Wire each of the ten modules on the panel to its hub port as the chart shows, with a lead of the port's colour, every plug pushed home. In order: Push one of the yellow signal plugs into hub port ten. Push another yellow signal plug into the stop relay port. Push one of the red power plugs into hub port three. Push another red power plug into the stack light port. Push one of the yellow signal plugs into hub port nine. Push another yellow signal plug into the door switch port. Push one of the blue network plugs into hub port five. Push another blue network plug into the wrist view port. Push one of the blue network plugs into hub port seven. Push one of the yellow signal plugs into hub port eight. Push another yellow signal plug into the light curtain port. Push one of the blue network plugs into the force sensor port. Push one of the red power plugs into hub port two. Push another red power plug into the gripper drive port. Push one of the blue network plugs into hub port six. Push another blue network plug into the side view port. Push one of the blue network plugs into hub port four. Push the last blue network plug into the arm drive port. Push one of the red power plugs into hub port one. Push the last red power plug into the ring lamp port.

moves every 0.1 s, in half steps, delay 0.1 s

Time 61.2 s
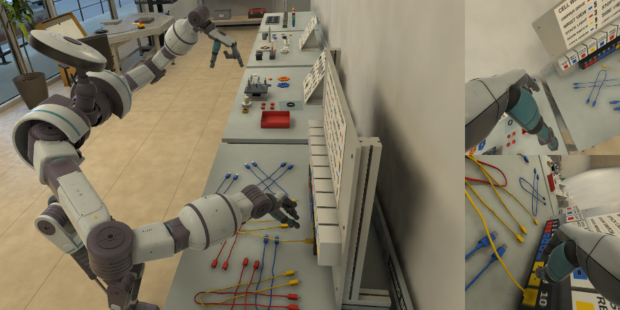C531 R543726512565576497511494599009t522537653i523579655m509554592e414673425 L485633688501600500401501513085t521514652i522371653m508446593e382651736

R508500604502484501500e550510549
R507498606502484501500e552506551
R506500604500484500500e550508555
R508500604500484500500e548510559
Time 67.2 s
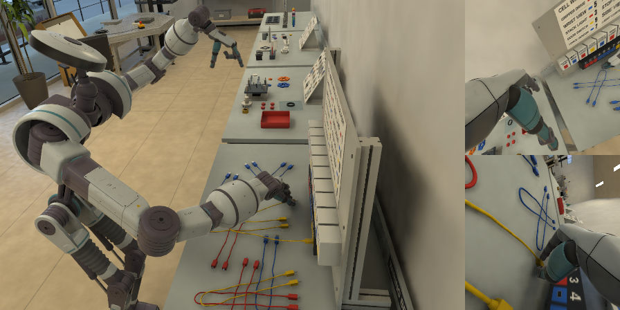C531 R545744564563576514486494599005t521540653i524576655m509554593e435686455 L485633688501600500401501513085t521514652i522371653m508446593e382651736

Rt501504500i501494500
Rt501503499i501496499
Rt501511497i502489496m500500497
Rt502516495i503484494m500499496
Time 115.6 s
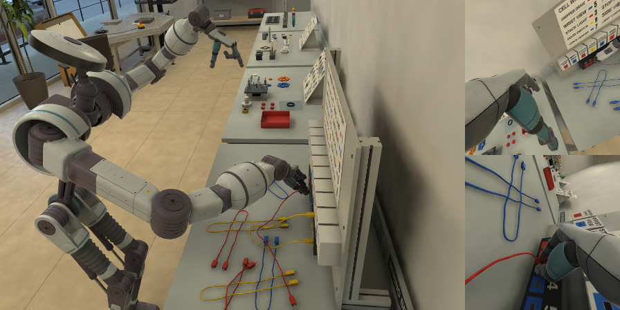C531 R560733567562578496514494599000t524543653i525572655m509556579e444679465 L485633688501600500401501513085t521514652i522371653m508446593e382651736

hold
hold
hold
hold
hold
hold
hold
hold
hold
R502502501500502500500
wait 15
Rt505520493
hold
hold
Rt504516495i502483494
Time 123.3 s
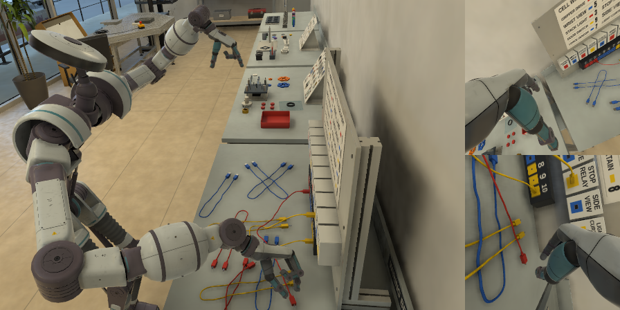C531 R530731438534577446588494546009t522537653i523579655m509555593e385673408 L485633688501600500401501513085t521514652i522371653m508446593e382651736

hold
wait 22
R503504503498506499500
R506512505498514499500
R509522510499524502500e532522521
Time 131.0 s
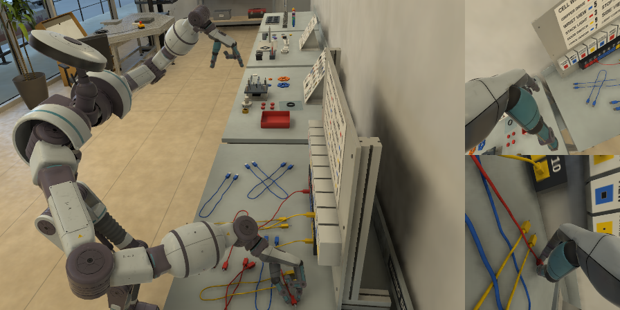C531 R532744442515576437599494516000t521543653i525572655m509554587e397685419 L485633688501600500401501513085t521514652i522371653m508446593e382651736

hold
Rm500500496
hold
hold
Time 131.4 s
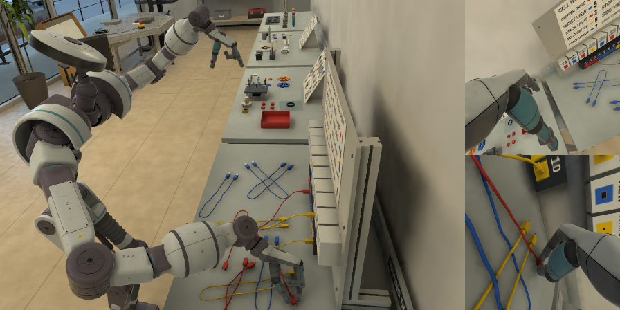C531 R532744442515576437599494516000t521543652i525572655m509554582e397685419 L485633688501600500401501513085t521514652i522371653m508446593e382651736

Rt504520493m500501498
hold
hold
hold
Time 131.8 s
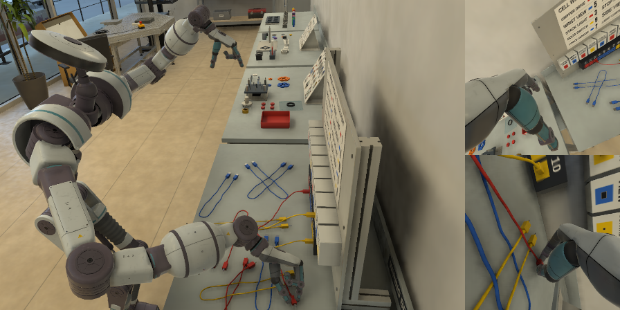C531 R532744442515576437599494516000t521543652i525572655m509555579e397685419 L485633688501600500401501513085t521514652i522371653m508446593e382651736

hold
R500494500
R497486501502500501500
R491472509502498501500
R483460519500496500500
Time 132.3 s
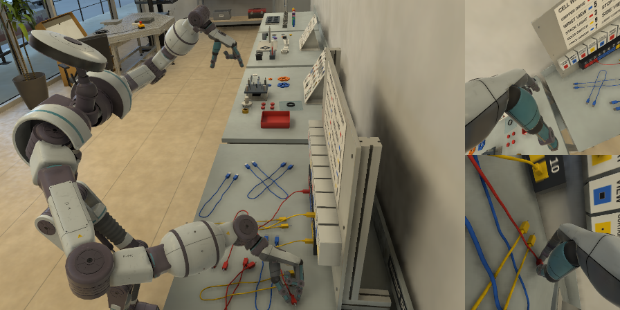C531 R532743442515576437599494516000t521543652i525572655m509555579e397685418 L485633688501600500401501513085t521514652i522371653m508446593e382651736

R476446535500492500500
R473438551500490500500
R478432565500486500500
R487432573502484501500e509474495
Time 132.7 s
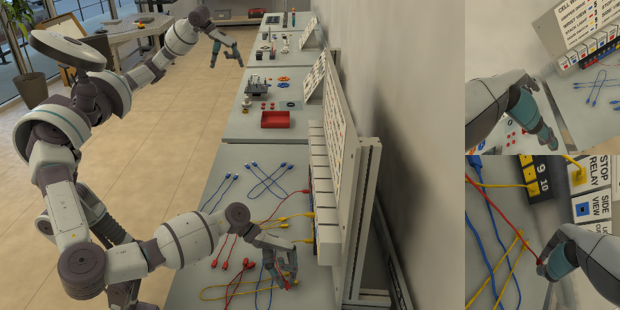C531 R527732449518576438598494521000t521543652i525572655m509555579e395681415 L485633688501600500401501513085t521514652i522371653m508446593e382651736

R501428577502482501500e523474502
R511426577499482502500e531478509
R513428578499480502500e536480514
R515424579502480501500e536476514
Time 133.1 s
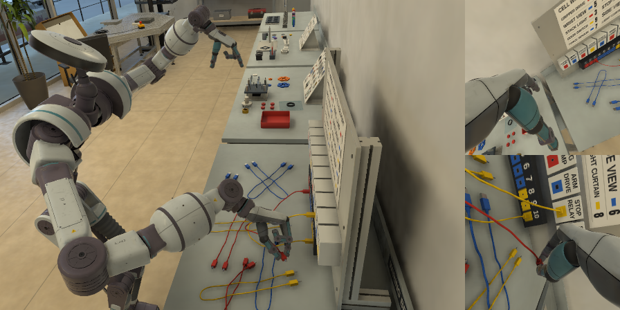C531 R526717465526576441594494534000t521543652i525572655m509555579e398677416 L485634688501600500401501513085t521514652i522371653m508446593e382651736

R511432577502480501500e538480517
R514432581500480500500t505520493m500501500e541482521
R515448585500480500500e542486523
R516462592502478501500
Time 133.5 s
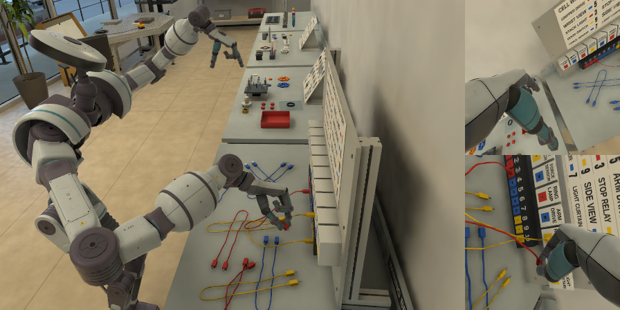C531 R530702482535576445588494548000t522543653i525572655m509555579e406672419 L485633688501600500401501513085t521514652i522371653m508446593e382651736

R516480597502476501500
R519490600500474500500
R518500602500472500500e543504537
R517502604500472500500e542500538
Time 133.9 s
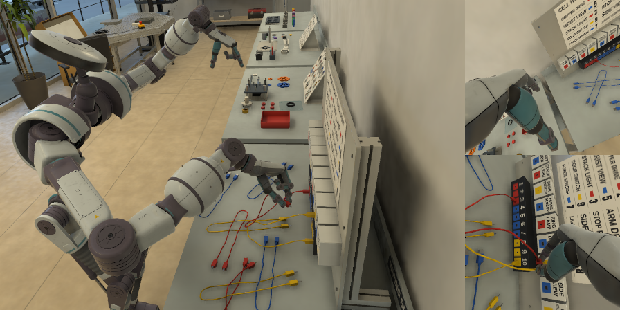C531 R533696503544576452578494562001t522543653i525572655m509556579e416672426 L485633688501600500401501513085t521514652i522371653m508446593e382651736

R517502604503474499500e543502541
R517500604503474499500
R518504602502474501500
R518500602500472500500
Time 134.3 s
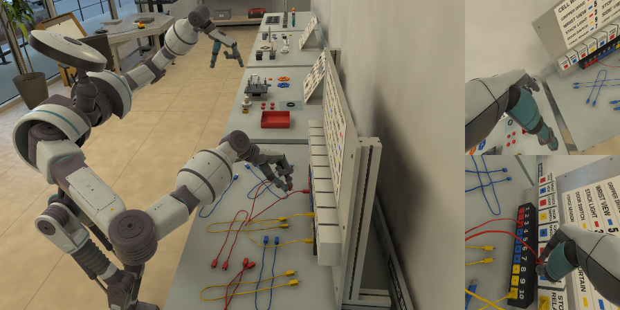C531 R537697526552577462564494576001t523543653i525572655m509556579e426672436 L485634688501600500401501513085t521514652i522371653m508446593e382651736

R518502602500472500500
R518502602501474498500e541496551
R518502602503474499500e540492553
R518502602502472501500
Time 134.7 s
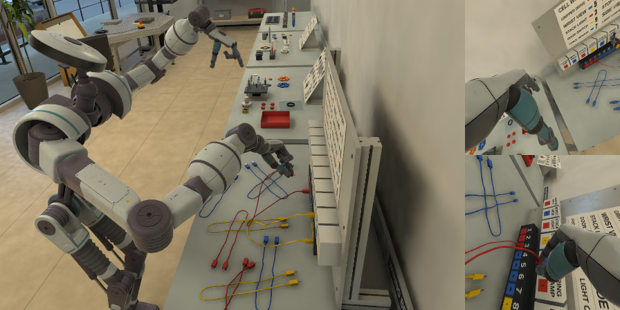C531 R541697549559576473548494587001t523543653i525572655m509556579e435673447 L485633688501600500401501513085t521514652i522371653m508446593e382651736

R518502602502472501500
R519502600500474500500
R521502599501474498500
R523502596503474499500e533488563
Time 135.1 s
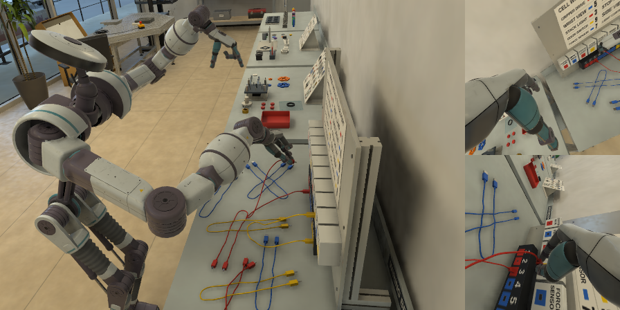C531 R545697572562577485530495595001t523543653i525572655m509556579e444671460 L485633688501600500401501513085t521514652i522371653m508446593e382651736

R528508576502480501500
R533510554500484500500
R537518530501490498500
R536518512503496499500
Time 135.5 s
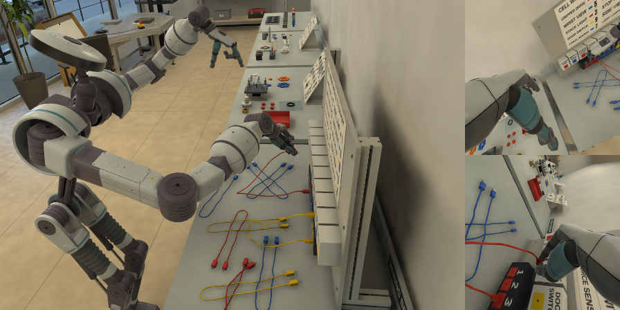C531 R551699589564577495515495599001t523543653i525572655m509556579e450669473 L485633688501600500401501513085t521514652i522371653m508446593e382651736

R529516500
R519508497
R508504497
hold
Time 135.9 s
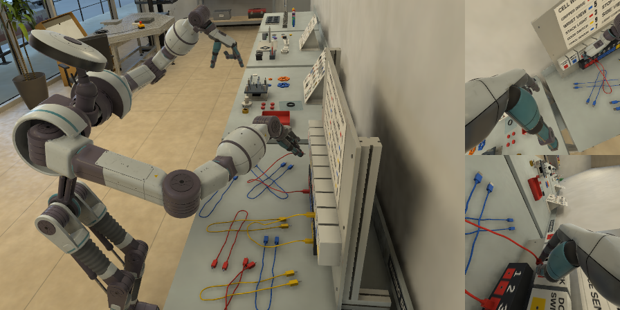C531 R557702591564577496513494599001t523543653i525572655m509556579e451670478 L485633688501600500401501513085t521514652i522371653m508446593e382651736

hold
hold
hold
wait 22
R505502502498502490500
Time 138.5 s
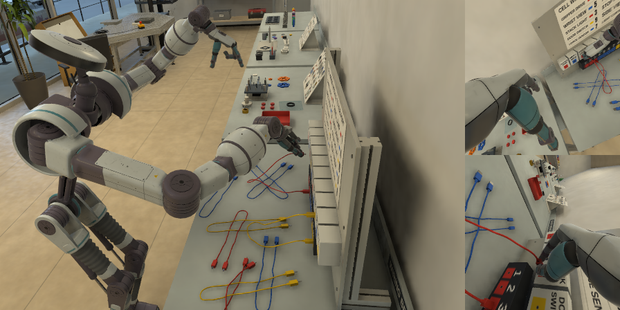C531 R557702591564577497513493599001t523543653i525572655m509556579e451670478 L485633688501600500401501513085t521514652i522371653m508446593e382651736

R509502504497504483500
R507504503499504488500
R507500499
R507500499
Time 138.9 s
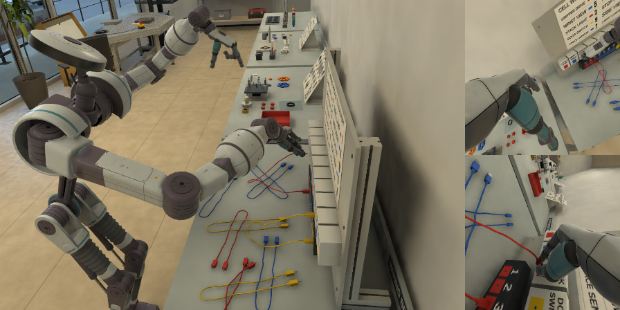C531 R559702591570571494515494599001t523543653i525572655m509556579e451672478 L485633688501600500401501513085t521514652i522371653m508446593e382651736

R509500500
R509500500
R507500499
R504500500
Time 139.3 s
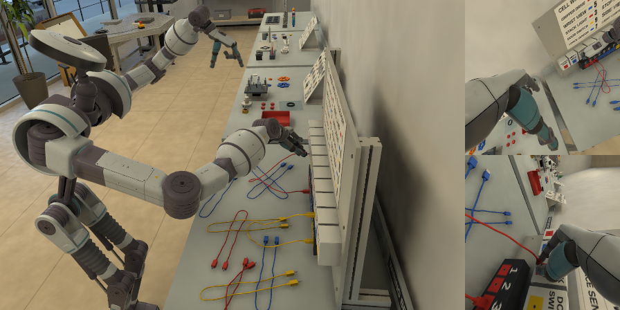C531 R561702591570571494515493599001t523543653i525572655m509556579e451672479 L485633688501600500401501513085t521514652i522371653m508446593e382651736

R504500500
R504500500
R504500500
R504502500
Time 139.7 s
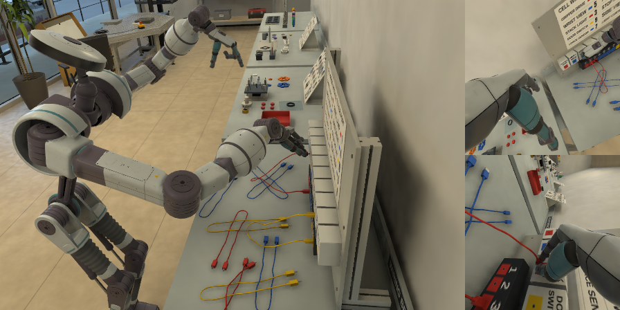C531 R561702591570571494515493599001t524543653i525572655m509556579e451671479 L485633688501600500401501513085t521514652i522371653m508446593e382651736

hold
hold
hold
hold
hold
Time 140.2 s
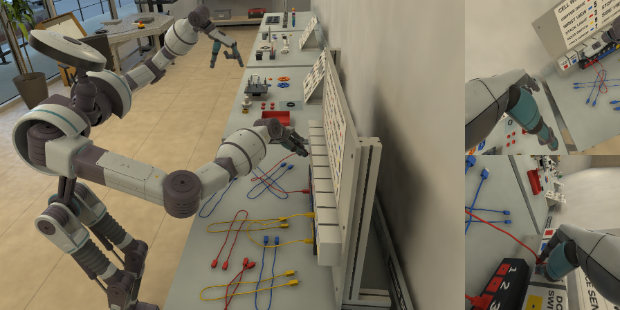C531 R562702591570571494515493599001t524543653i525572655m509556579e451671479 L485633688501600500401501513085t521514652i522371653m508446593e382651736

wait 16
Rt501520493
hold
hold
hold
hold
hold
hold
hold
R511502496
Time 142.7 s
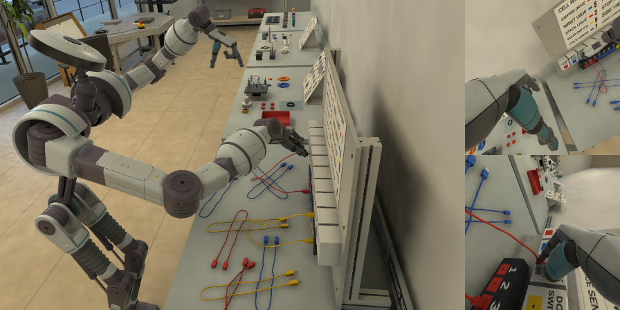C531 R562702591570571494515493599001t524543653i525572655m509556579e451671479 L485633688501600500401501513085t521514652i522371653m508446593e382651736

R518504495
R522504495
R522506495
R520506494
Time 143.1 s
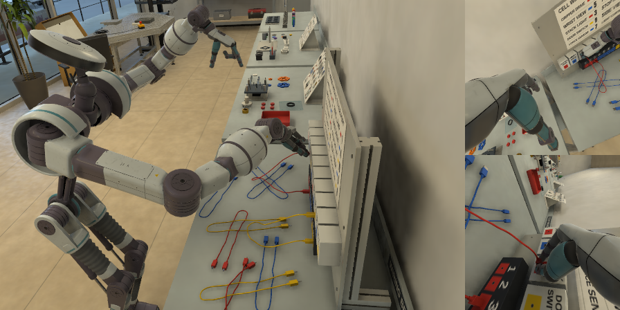C531 R563702590570571494515493599001t524543653i525572655m509556579e452671480 L484633688501600500401501513085t521514652i522371653m508446593e382651736

hold
R508504497
R503504497
R501504498e501496494
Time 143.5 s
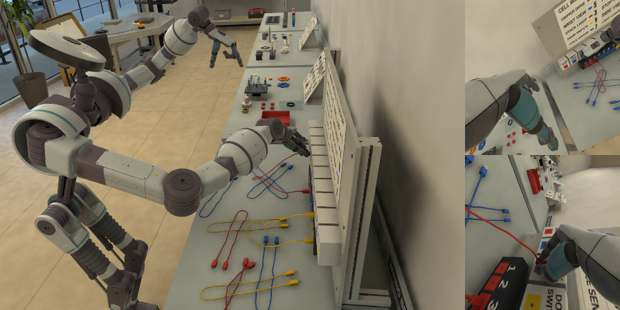C531 R564702590570571494515493599001t524543653i526572655m509556579e452671480 L484633688501600500401501513085t521514652i522371653m508446593e382651736

R499502497
hold
hold
hold
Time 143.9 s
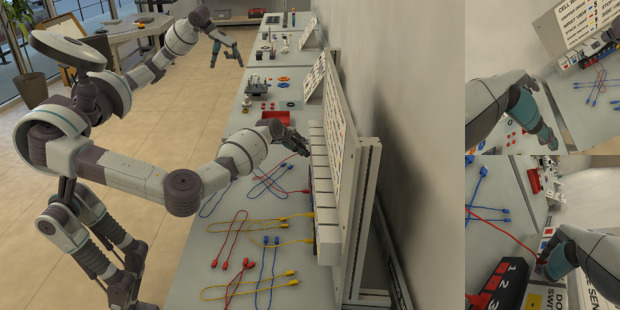C531 R563702590570571494515493599000t523543652i525572655m509556579e452670479 L485633688501600500401501513085t521514652i522371653m508446593e382651736

hold
hold
hold
hold
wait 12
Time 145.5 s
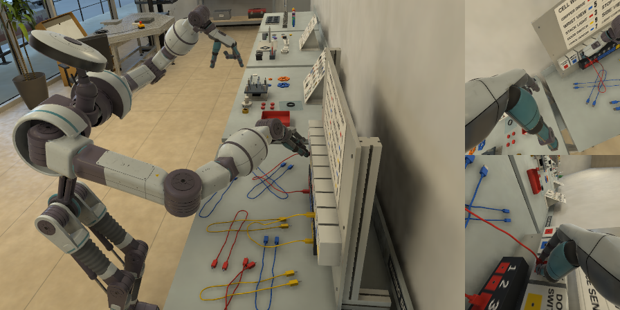C531 R563702590570571494515493599000t523543652i525572655m509556579e452670479 L485633688501600500401501513085t521514652i522371653m508446593e382651736

hold
hold
hold
hold
Rt501519494i503479492
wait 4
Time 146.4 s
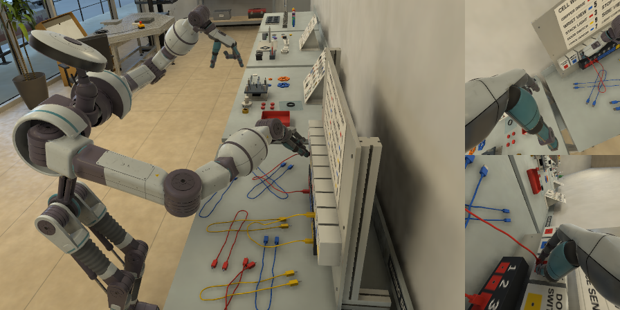C531 R563702590570571494515493599000t523543653i527572655m509556579e452670479 L485633688501600500401501513085t521514652i522371653m508446593e382651736

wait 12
Rt502515495i501484494
Rt501505498i500494498
Rt500499500i500501500
hold
Rt500499500
Ri500501500
Rt500497500i500502500
Rt500497500i500503500
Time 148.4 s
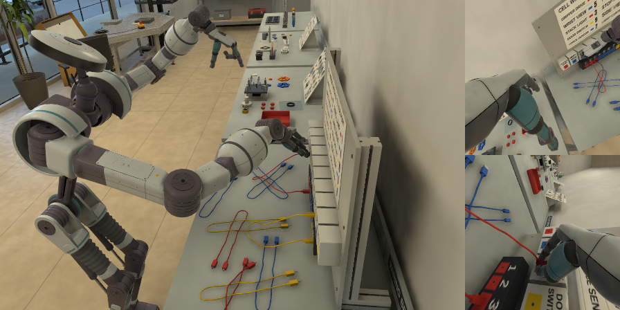C531 R563702590570571494515493599004t522541653i526575655m509556579e452670479 L485633688501600500401501513085t521514652i522371653m508446593e382651736

hold
Ri499502500m500499506
Ri498501500m500498509
R495496502t499499501i498501500m500498509
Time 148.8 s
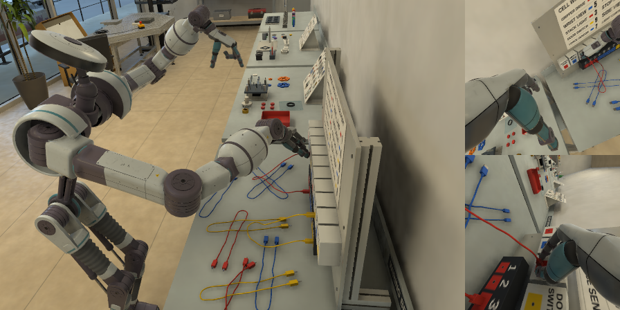C531 R563702590570571494515493599008t522538653i526578655m509556580e452670479 L485633688501600500401501513085t521514652i522371653m508446593e382651736

R490490502i498501500m500500507
R480480500m500500505
R468474494
R450474484
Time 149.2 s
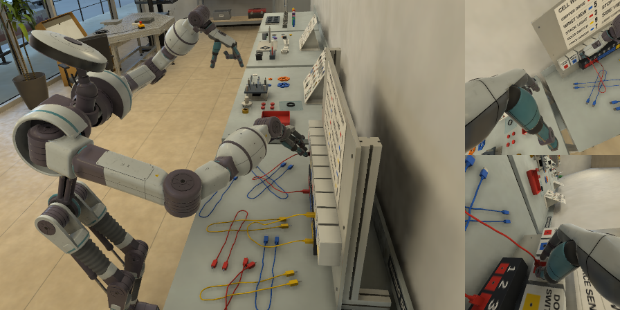C531 R561700590570571494515493599009t522537654i523579655m509554591e452670478 L485633688501600500401501513085t521514652i522371653m508446593e382651736

R439476470
R428478455
R424482440501498503500
R421484432500498504500e458492413
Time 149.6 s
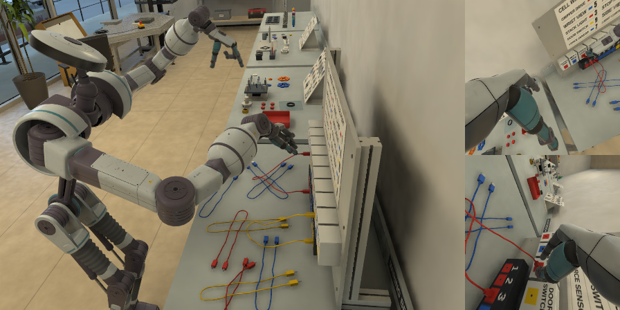C531 R549695584570571494515493599009t521537654i523579655m509554592e447670467 L485633688501600500401501513085t521514652i522371653m508446593e382651736

R423484428e452488415
R423484428e449488418
R423484428500500504500
R423488428
